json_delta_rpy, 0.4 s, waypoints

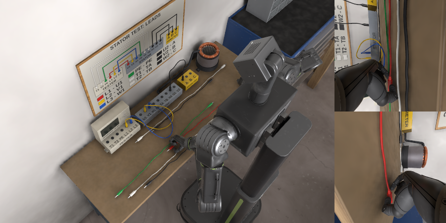R 290 -438 852, 9 -68 -73, 99 13 0, 11, tips 14 23 90, 14 56 91, 6 37 62, -9 34 55, -18 33 50. L 310 158 852, 28 63 -72, -91 41 0, 8, tips 14 -25 90, 14 -55 91, 6 -36 62, -8 -34 55, -18 -33 50. Base. Camera -180 704 2383, 37 -38 -85, -72 -70 1

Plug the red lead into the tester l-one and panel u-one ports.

{"right": {"position": {"x": 0.5, "y": -1.0, "z": 2.2}, "rotation": {"roll": 0.0, "pitch": 0.2, "yaw": 0.1}, "grip": 0.03, "thumb": {"thumb_x": 1.1, "thumb_y": 5.0, "thumb_z": -0.1}, "index": {"index_x": 0.8, "index_y": -7.1, "index_z": 0.4}, "middle": {"middle_x": 0.0, "middle_y": 0.1, "middle_z": -0.3}, "ring": {"ring_x": -0.1, "ring_y": 0.1, "ring_z": -0.5}, "little": {"little_x": -0.5, "little_y": 0.1, "little_z": -0.7}}, "left": {"position": {"x": 0.6, "y": 0.2, "z": 2.1}, "rotation": {"roll": 0.1, "pitch": 0.3, "yaw": -0.1}, "grip": 0.00, "thumb": {"thumb_x": 3.9, "thumb_y": -23.7, "thumb_z": -13.4}, "index": {"index_x": 4.8, "index_y": 22.8, "index_z": -14.1}, "middle": {"middle_x": 0.0, "middle_y": 0.0, "middle_z": -4.0}, "ring": {"ring_x": 0.0, "ring_y": 0.0, "ring_z": -3.0}, "little": {"little_x": 1.1, "little_y": 0.0, "little_z": -2.4}}, "base": {"forward": -0.1, "left": 0.1, "turn_left": 0.0}}
